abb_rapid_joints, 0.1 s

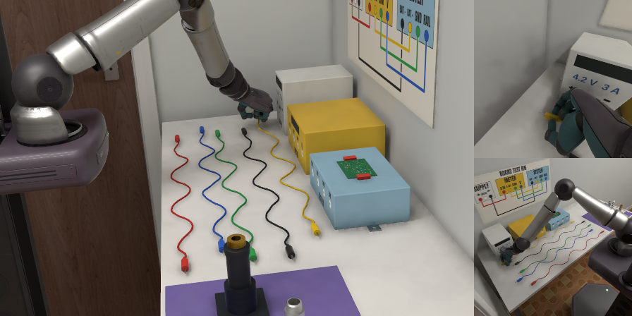R joints -24 65 32 83 61 -23 -38, 523 488 17, -8 46 -88, 99 12 -3, 2, tips 18 34 106, 18 58 108, 7 44 67, -10 40 59, -21 39 53. Torso joints 685. Base. Camera 343 -1234 608, 6 92 -38, 99 -10 -7
MoveAbsJ [-23.7,65.4,32.3,82.5,60.6,-22.8,-37.6], vmax, fine, tool0;
g_MoveTo 1.5;
Set_thumb [17.8,34.1,105.8];
Set_index [18.4,57.7,107.6];
Set_middle [6.5,43.6,66.8];
Set_ring [-9.7,39.8,59.2];
Set_little [-21.1,39.5,53.3];
Set_torso [684.8];
Set_base [0.0,0.0,0.0];

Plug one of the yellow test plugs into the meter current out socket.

MoveAbsJ [-22.4,60.6,35.2,88.2,64.6,-29.6,-29.4], vmax, fine, tool0;
g_MoveTo 0.0;
Set_thumb [18.2,38.3,103.7];
Set_index [18.6,54.4,105.6];
Set_middle [6.5,43.6,63.8];
Set_ring [-9.7,40.4,57.5];
Set_little [-21.1,40.5,51.7];
